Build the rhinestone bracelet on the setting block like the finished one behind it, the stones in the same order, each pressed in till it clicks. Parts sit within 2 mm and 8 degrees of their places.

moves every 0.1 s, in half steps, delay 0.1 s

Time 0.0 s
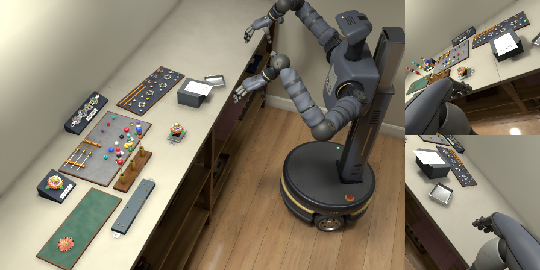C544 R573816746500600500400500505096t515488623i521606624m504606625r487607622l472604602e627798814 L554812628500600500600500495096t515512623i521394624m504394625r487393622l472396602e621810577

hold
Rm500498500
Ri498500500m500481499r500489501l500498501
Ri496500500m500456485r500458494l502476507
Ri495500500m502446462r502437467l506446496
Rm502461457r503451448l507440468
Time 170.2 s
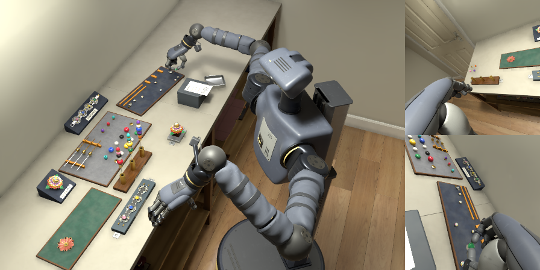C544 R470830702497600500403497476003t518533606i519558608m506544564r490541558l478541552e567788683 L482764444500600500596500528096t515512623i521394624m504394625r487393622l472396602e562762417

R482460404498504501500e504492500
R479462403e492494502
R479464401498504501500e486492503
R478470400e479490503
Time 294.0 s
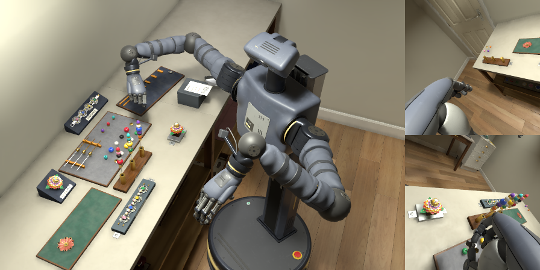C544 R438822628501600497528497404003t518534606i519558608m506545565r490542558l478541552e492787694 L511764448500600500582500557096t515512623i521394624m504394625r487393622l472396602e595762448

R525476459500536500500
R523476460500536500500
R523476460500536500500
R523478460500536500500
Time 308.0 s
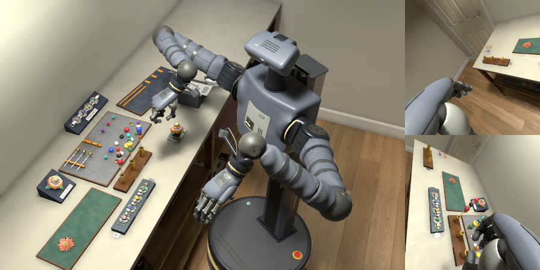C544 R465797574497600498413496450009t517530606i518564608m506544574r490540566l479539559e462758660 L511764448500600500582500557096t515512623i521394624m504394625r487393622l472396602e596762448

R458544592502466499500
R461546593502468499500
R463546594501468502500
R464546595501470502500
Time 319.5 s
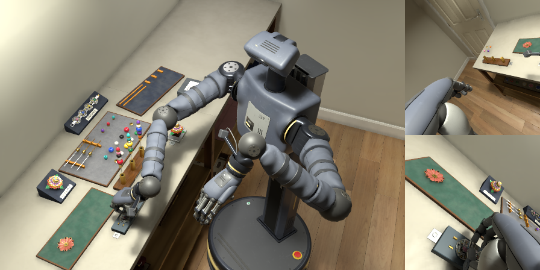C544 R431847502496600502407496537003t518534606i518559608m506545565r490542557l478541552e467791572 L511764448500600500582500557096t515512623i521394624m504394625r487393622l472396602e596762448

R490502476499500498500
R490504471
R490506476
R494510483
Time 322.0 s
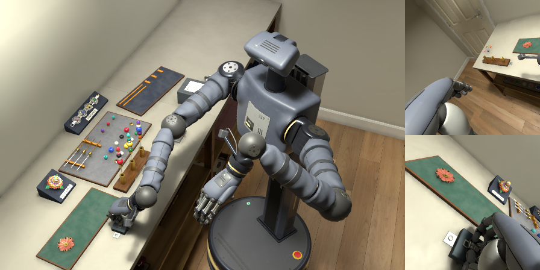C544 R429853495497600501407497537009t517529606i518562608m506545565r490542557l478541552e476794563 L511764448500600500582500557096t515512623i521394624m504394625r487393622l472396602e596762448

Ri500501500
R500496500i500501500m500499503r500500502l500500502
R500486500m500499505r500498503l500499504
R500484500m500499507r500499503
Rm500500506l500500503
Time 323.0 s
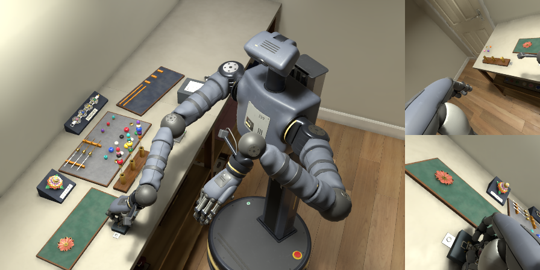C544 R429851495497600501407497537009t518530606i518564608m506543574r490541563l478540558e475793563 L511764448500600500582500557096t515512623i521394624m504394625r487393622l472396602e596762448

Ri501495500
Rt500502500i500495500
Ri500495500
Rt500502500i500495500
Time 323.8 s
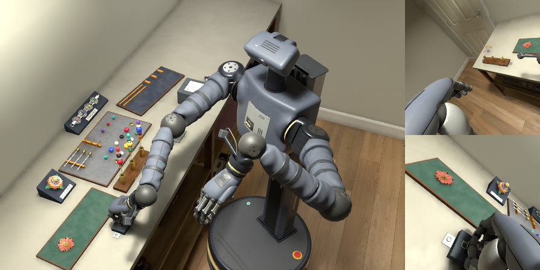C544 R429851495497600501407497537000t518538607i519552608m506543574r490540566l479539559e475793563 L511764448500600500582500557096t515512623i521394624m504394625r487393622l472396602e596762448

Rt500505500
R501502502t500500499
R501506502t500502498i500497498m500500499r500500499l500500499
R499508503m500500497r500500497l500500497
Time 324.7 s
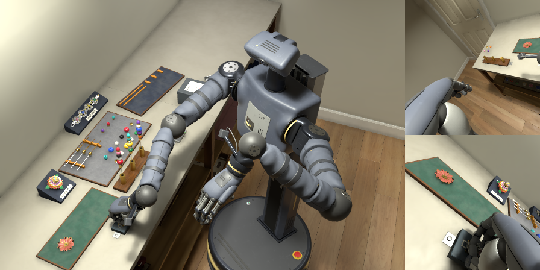C544 R429852495497600501407497537000t517540606i520550607m506544569r490541562l479540556e475794563 L511764448500600500582500557096t515512623i521394624m504394625r487393622l472396602e596762448

R500500500t502513492i502489492r500500499l500500499
R500494500t501502497i500500497m500500502r500500502l500500501
R502482504t500489500i498514500m500498504r500500504
R505466506t499485502i497518501m500498504r500500504l500500502
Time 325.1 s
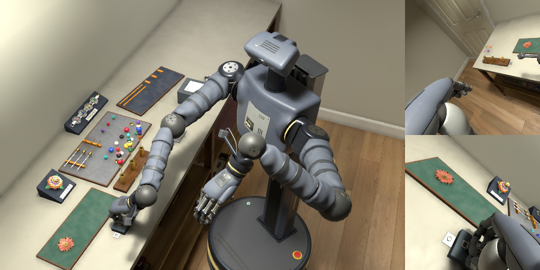C544 R429851495497600501407497537000t518540605i519552606m507543569r490540561l479540555e475794563 L511764448500600500582500557096t515512623i521394624m504394625r487393622l472396602e596762448

R516452519t500488501i498515502m500499503r500501503e468472529
R530444539t500492501m500502503r500500502l500500502e450470553
R541446558r500500502e444476567
R550456567t500498500i500501500l500500502e450484567
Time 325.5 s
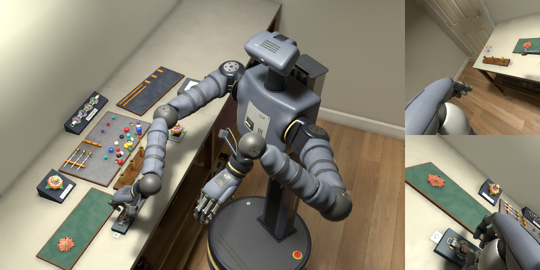C544 R434841501497600501407496537015t517525606i517569608m507543573r490540565l478540557e468789570 L511764448500600500582500557096t515512623i521394624m504394625r487393622l472396602e596761448

R554464569e458476560
R557472570l500499501e465460560
R557476572e473444553 Le502500499
R557480572e479436548
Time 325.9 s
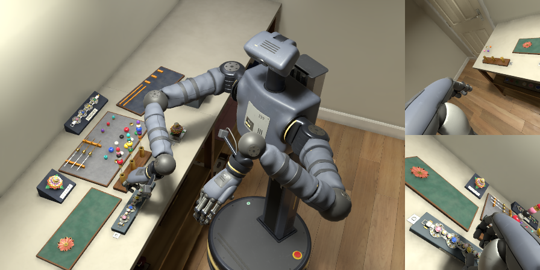C544 R445833516496600501407496537017t517524606i517569608m507544574r490540566l478540559e458783584 L511764448500600500582500557096t515512623i521394624m504394625r487393622l472396602e596762448

R558484574l501500501e487430542
R558486574e494422538
R552490566e500432531
R541492551e503446521
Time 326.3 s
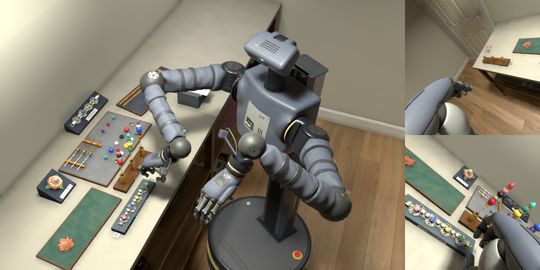C544 R458830532496600501407496537017t517524606i517569608m507544574r490540566l479539560e455768594 L511764448500600500582500557096t515512623i521394624m504394625r487393622l472396602e596762448

R526496534e505464511
hold
hold
R500500500
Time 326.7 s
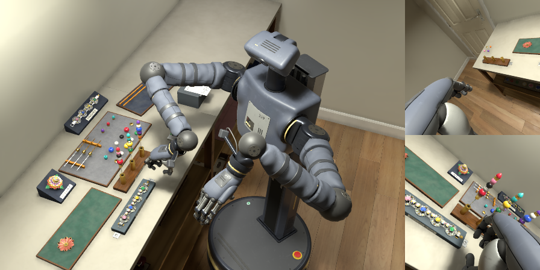C544 R462829538497600501407497537017t517524606i517569608m507544574r490540566l479539560e455760598 L511764448500600500582500557096t515512623i521394624m504394625r487393622l472396602e596762448

hold
hold
hold
hold
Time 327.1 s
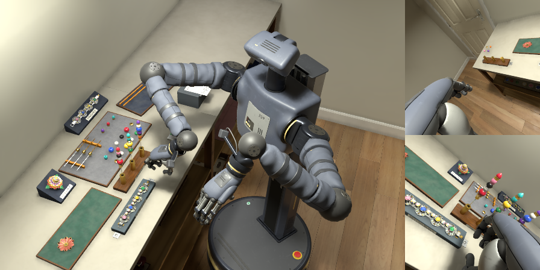C544 R462829538497600501407497537017t517524606i517569608m507544574r490540566l479539560e455760598 L511764448500600500582500557096t515512623i521394624m504394625r487393622l472396602e596762448

hold
hold
hold
hold
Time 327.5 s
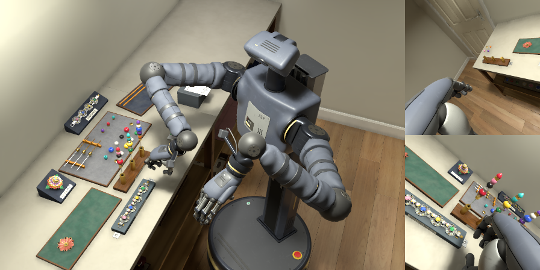C544 R462829538497600501407497537017t517524606i517569608m507544574r490540566l479539560e455760598 L511764448500600500582500557096t515512623i521394624m504394625r487393622l472396602e596762448

hold
hold
hold
hold
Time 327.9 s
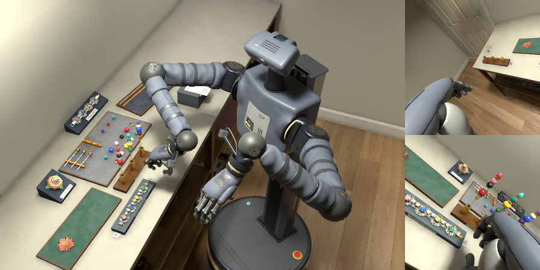C544 R462829538497600501407497537017t517524606i517569608m507544574r490540566l479539560e455760598 L511764448500600500582500557096t515512623i521394624m504394625r487393622l472396602e596762448

done
